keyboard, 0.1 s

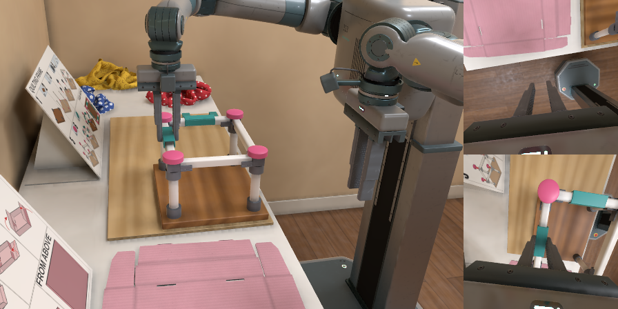R -134 462 1012, 0 100 0, 98 0 21, 26. L 247 419 722, 0 100 0, -20 0 98, 31. Base. Camera 640, 2 45 89, 100 -4 0

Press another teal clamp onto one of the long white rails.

R> f2 x26
